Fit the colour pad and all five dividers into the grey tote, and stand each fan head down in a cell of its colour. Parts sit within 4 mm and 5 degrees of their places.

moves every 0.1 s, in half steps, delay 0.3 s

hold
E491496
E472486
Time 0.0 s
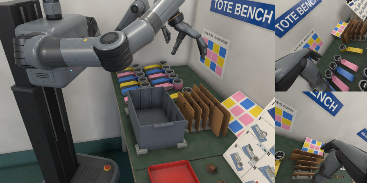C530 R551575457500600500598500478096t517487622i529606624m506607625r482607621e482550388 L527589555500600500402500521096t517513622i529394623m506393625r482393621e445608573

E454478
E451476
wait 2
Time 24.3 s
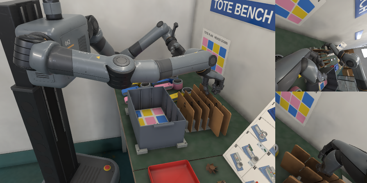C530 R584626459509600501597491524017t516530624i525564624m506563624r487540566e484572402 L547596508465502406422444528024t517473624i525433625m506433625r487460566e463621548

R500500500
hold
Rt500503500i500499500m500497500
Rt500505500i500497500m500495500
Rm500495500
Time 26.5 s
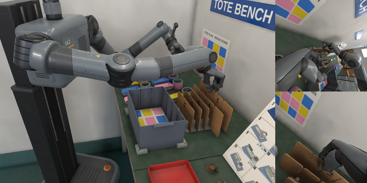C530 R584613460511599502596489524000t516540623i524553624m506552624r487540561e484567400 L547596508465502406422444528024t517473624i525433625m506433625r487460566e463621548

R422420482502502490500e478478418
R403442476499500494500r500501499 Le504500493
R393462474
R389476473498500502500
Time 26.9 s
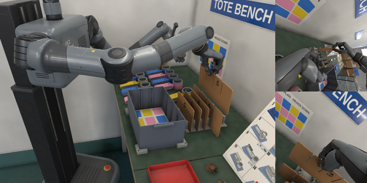C530 R576595459519598503595481523000t516540623i524553624m506552624r487540558e481561385 L547596508465502406422444528024t517473624i525433625m506433625r487460566e463621548

R389486474495502505500r500501499
R387494475494500509500
R388502477496498509500
R394512479496498511500
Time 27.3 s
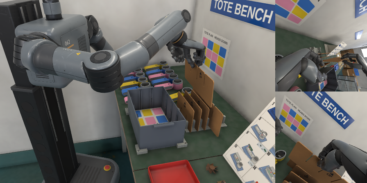C530 R550586453521598501595479522000t516540623i524553624m506552624r487542557e473557369 L547596508465502406422444528024t517473624i525433625m506433625r487460566e463621547

R402520480495500513500
R425522487495500513500
R450520494496498511500
R476514497
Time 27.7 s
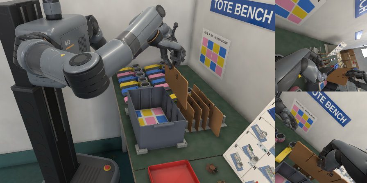C530 R529588449516599499596485524000t516540623i524553624m506552624r487542557e465555359 L547595508465502406422444528024t517473624i525433625m506433625r487460566e463621547

R492506498
hold
hold
R504502501498498498500
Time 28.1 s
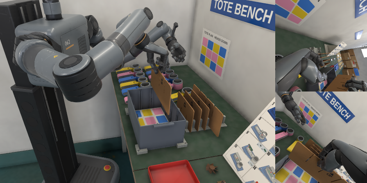C530 R519591447510599497596491525000t516540623i524553624m506552624r487542557e464555358 L547596508465502406422444528024t517473624i525433625m506433625r487460566e463621547

R506506501497496495500
R504510501497496495500
R502514500
R500520500
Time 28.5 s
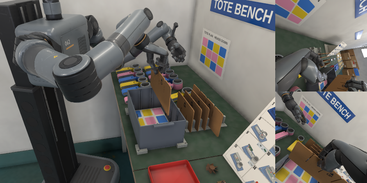C530 R520592447511599496596490526000t516540623i524553624m506552624r487542557e464556358 L547596508465502406422444528024t517473624i525433625m506433625r487460566e463621547

R500524500
R499518506
R498508510502500500500
R497508504506500501500
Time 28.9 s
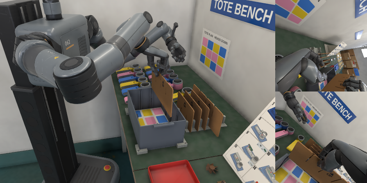C530 R520596447513599495596489527000t516540623i524553624m506552624r487542557e464557357 L547596508465502406422444528024t517473624i525433625m506433625r487460566e463621547

R500514492510500502500
R502522488508500502500
R502530492504500501500e491524494
R501540496
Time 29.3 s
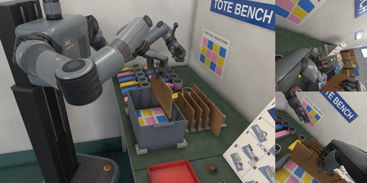C530 R520599448512599499596489527000t516540623i524553624m506552624r487542557e463559356 L547596508465502406422444528024t517473624i525433625m506433625r487460566e463621547

R500548498
R500554500
R498556500
R500556500
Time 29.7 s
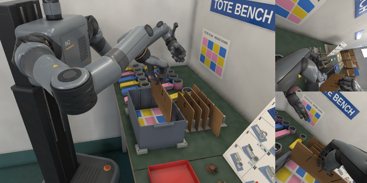C530 R520606447511599501596489527000t516540623i524553624m506552624r487542557e461564355 L547596508465502406422444528024t517473624i525433625m506433625r487460566e463621547

R500554500
R500548500
R500542500
R500532500
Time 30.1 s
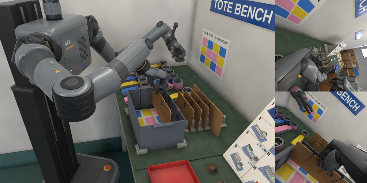C530 R520618447511599501596489527000t516540623i524553624m506552624r487542557e460570356 L547595508465502406422444528024t517473624i525433625m506433625r487460566e463621547

R500524500
R500512500
hold
hold
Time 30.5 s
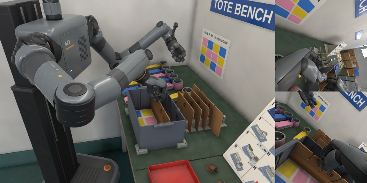C530 R520627447511599500596489527000t516540623i524553624m506552624r487542557e460573356 L547596508465502406422444528024t517473624i525433625m506433625r487460566e463621547

R500502500t504522490i499489495m500488493
R500500500t501508498i500496499m500496498
Rt500499500i500501500m500501500
R500496500t500499500i500501500
R500478500t500499500i500502500m500502500
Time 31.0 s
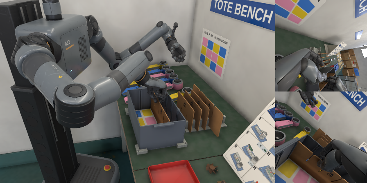C530 R520627447512599500596489527000t516539623i524554624m506552624r487542557e460573356 L547596508465502406422444528024t517473624i525433625m506433625r487460566e463621547

R500454500t500499500i500502500m500502500
R508432500t500495500i501506500m500507500r500499502
R521424496t500493499i501507500m500508500r500499505
R558446493r500498506
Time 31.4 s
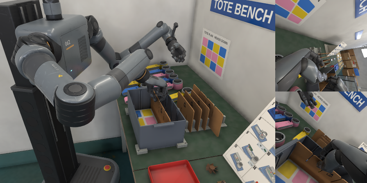C530 R521620447511599501596489527003t516536624i524556624m506555625r487542557e460571356 L547596508465502406422444528024t517473624i525433625m506433625r487460566e463621547

R595476493502502502500t500497500r500499506
R616498491r500499505
R622512490502502502500e534518542
R622516490r500500502
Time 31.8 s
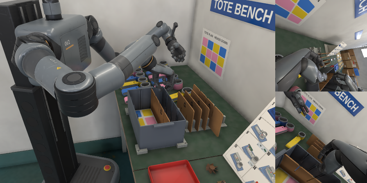C530 R536610445510599501596490526016t516530623i525563624m506563625r487540563e464565358 L547595508465502406422444528024t517473624i525433625m506433625r487460566e463621547

R620518490
R615516488502502500500t501500500
R604516490r500500501
R581512494
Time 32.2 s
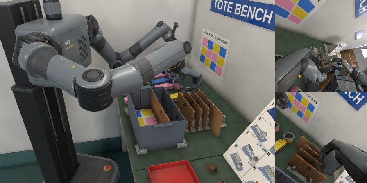C530 R563614443509600501596491525016t516530623i525563624m506563625r487540566e473568369 L547596508465502406422444528024t517473624i525433625m506433625r487460566e463621547

R554508495
R527502497
hold
hold
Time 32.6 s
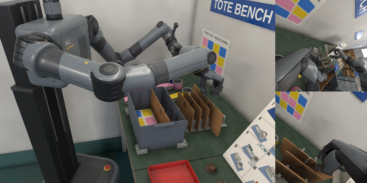C530 R577616441508600502597492524016t517530623i525563624m506563625r487540567e479569381 L547596508465502406422444528024t517473624i525433625m506433625r487460566e463621547

hold
R500520500
R500536500498500498500
R502540500
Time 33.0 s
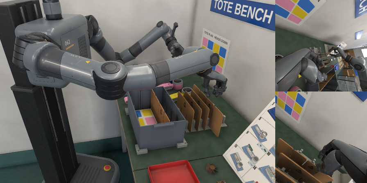C530 R578616441509600502597491524016t517530623i525563624m506563625r487540567e479569382 L547596508465502406422444528024t517473624i525433625m506433625r487460566e463621547

R502534502
R502532500
R502526500
R500514500
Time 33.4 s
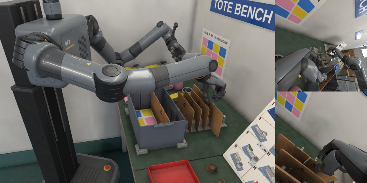C530 R579624441510600501597490524016t517530623i525563624m506563625r487540567e479572383 L547596508465502406422444528024t517473624i525433625m506433625r487460566e463621547

R500504500
hold
hold
Rt500503500i500499501m500497500
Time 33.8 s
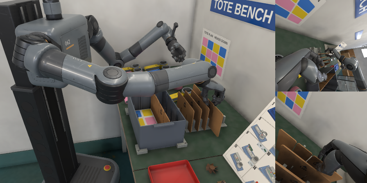C530 R579627441510600501597490524016t517530623i525563624m506563625r487540567e479574384 L547596508465502406422444528024t517473624i525433625m506433625r487460566e463621547

Rt500505500i500497501m500495500
Ri500496500m500495500
Rt500504500i499494500m500495500
Rt500504500i499494500m500495500
Rt500504500i499495500m500495500
Rt500504500i499494500m500495500
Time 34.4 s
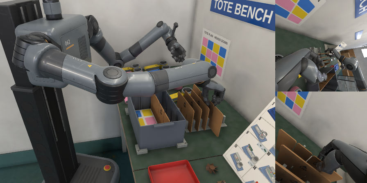C530 R579627441510600501597490524006t517535624i524558625m506557625r487540567e479574384 L547596508465502406422444528024t517473624i525433625m506433625r487460566e463621547

Rt500501500i500498500m500499500
Rt501512496i499493497m500495497r500500498
Rt503524489i499488494m500490493r500500497
R500498500t504531484i499484492m500486491
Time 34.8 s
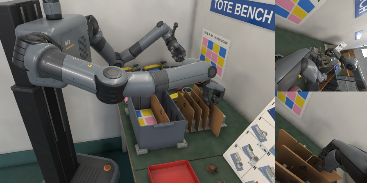C530 R579627441510600501597490524000t517537624i524554626m506554625r487540567e479574384 L547596508465502406422444528024t517473624i525433625m506433625r487460566e463621547

R500478500r500500497
R498454500500500498500t504529486m500485492r500500497
R495432495501500494500i499484492r500500497e496480479
R488416489502502490500r500500497
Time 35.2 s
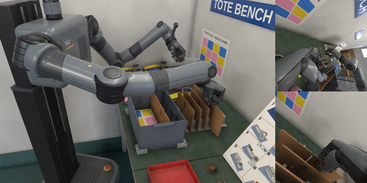C530 R579625441510600501597490524000t517540623i524553625m506553624r487540564e479573383 L547596508465502406422444528024t517473624i525433625m506433625r487460566e463621547

R474402487502506482500
R457394489503506476500r500500497
R436402495502504480500
R421416498498504489500
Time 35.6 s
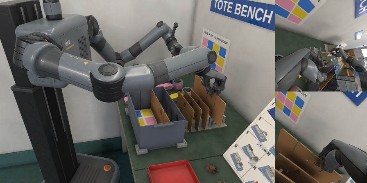C530 R577607440519598502596481522000t517540623i524553624m506553624r487540560e477567375 L547596508465502406422444528024t517473624i525433625m506433625r487460566e463621547

R405438493496502499500t505529486r500501499e465470450
R395460487496498507500e461480449
R386480479495498513500
R385492475495498515500r500501499
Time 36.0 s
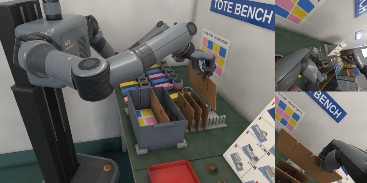C530 R560589438529596501594472520000t517540623i524553624m506553624r487540558e469559363 L547596508465502406422444528024t517473624i525433625m506433625r487460566e463621547

R385504475497496516500
R385510475497496516500
R389514475497498516500
R396516477497498514500
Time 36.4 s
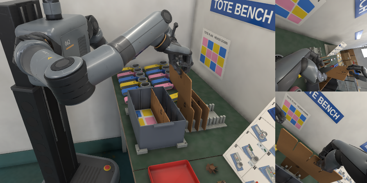C530 R535586434520598499595480522000t517540623i524553624m506553624r487542557e457555352 L547596508465502406422444528024t517473624i525433625m506433625r487460566e463621547

R420514482498498512500
R444512487498498510500
R473506494
R492504498
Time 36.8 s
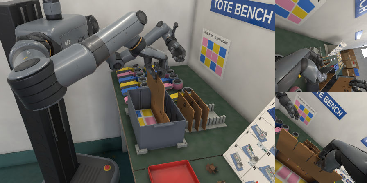C530 R511590429512599497596489524000t517540623i524553624m506553624r487542557e444552344 L547595508465502406422444528024t517473624i525433625m506433625r487460566e463621547

hold
hold
R504504499498498498500
R506508499499494494500
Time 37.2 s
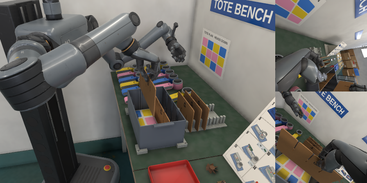C530 R509590428510599497597491524000t517540623i524553624m506553624r487542557e442551343 L547596508465502406422444528024t517473624i525433625m506433625r487460566e463621547

R504512501
R502516498
R502522500
R500524502
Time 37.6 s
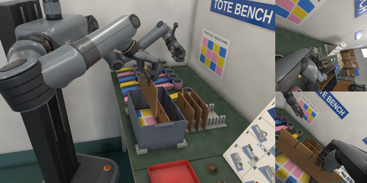C530 R510592428513599497596489527000t517540623i524553624m506553624r487542557e441552343 L547596508465502406422444528024t517473624i525433625m506433625r487460566e463621547

R499516506
R496508509
R497510504504500499500
R501518494508500500500
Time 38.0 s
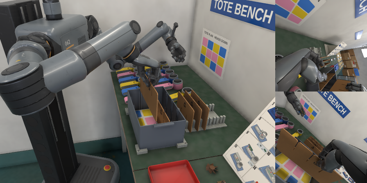C530 R510597429513599497596489527000t517540623i524553624m506553624r487542557e442554343 L547596508465502406422444528024t517473624i525433625m506433625r487460566e463621547

R502528490508500502500
R502534490
R501542496502500500500
R500548500
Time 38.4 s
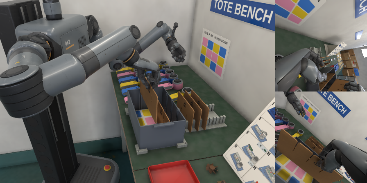C530 R510602428512599501596488526000t517540623i524553624m506553624r487542557e439556342 L547595508465502406422444528024t517473624i525433625m506433625r487460566e463621547

R500554500
R500556498
R500554498
R500554502
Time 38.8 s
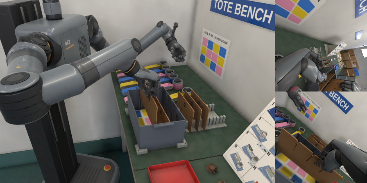C530 R510611427512599501596488527000t517540623i524553624m506553624r487542557e439560341 L547596508465502406422444528024t517473624i525433625m506433625r487460566e463621547

R500550502
R502542500
R502534500
R502524500
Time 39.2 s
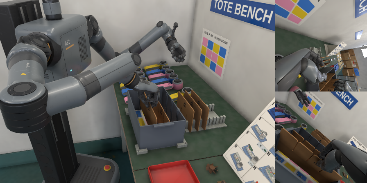C530 R510623427512599501596488526000t517540623i524553624m506552624r487542557e439566342 L547596508465502406422444528024t517473624i525433625m506433625r487460566e463621547

R502512500
hold
hold
R502504498t503515494i499492497m500493496 Lt500498500i500501500
